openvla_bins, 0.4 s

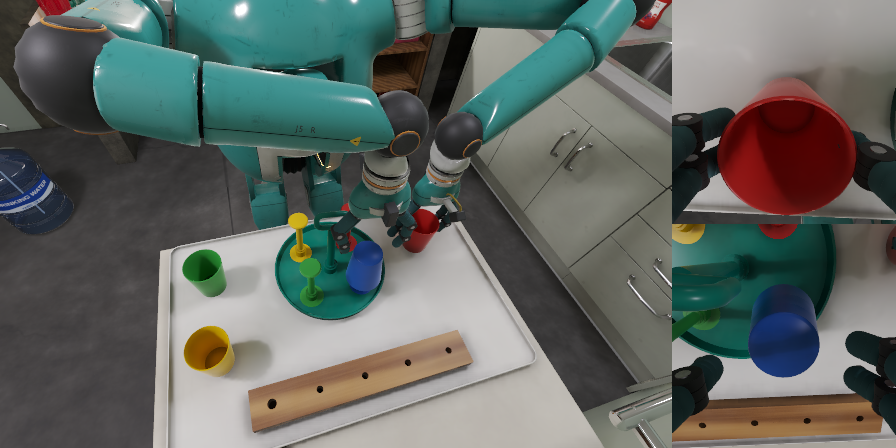R 59 29 555, -4 60 80, 96 -20 19, 73, tips 0 -46 145, 12 44 147, -12 44 146. L 183 3 700, -4 60 80, -96 20 -20, 60, tips 0 41 145, 12 -36 147, -12 -35 147. Base. Camera 628, 4 -60 -80

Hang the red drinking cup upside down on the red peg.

122 123 119 136 150 111 151 128 128 128 128 128 128 128 128 128 126 111 100 124 116 137 88 128 123 128 128 132 128 128 131 128 128 128 128
